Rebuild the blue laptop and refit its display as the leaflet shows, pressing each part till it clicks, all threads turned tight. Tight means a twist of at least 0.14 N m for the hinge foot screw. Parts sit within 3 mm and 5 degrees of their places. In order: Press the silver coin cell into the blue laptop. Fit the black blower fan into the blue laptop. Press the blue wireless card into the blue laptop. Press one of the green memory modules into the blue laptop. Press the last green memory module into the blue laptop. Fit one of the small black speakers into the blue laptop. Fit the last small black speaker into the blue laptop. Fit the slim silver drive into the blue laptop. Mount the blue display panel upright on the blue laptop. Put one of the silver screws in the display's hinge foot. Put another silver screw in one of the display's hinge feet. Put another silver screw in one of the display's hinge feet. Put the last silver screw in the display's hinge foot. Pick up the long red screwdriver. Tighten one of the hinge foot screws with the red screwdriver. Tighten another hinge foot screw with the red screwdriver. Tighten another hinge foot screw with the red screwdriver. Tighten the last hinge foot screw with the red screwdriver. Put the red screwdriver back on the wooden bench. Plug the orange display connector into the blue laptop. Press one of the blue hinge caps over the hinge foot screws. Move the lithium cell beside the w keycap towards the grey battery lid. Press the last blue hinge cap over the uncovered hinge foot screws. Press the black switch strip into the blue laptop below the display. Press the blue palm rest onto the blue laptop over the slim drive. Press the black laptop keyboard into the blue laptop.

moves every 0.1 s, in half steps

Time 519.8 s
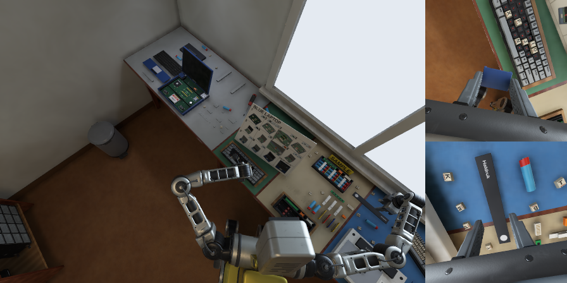C565 R719798282500600500425500434044e674746226 L523779323499598521600500507046e455716294

L501500498500538500500
L500500500500526500500
L500500500500518500500
hold
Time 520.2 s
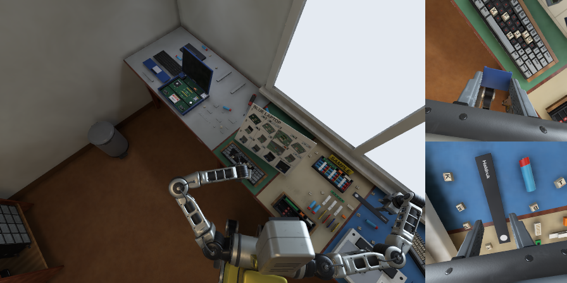C565 R719798282500600500425500434044e674746226 L523779323503598521599500485046e452717293

hold
L500500500500500500500
hold
R500506500
R499532502
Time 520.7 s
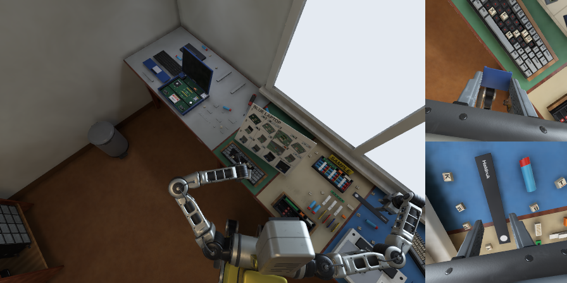C565 R719799282500600500425500434044e674746226 L523779323503598521599500484046e452718293

R499560502500498500500
R500572503
R500566500
R500550500
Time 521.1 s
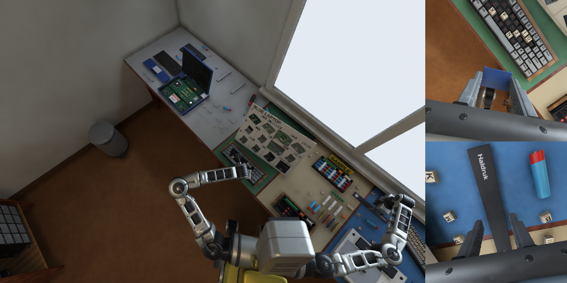C565 R719813282500600500426500433044e673750227 L523779323503598521599500484046e452718293

R500534500
R499516502
R500504500
hold
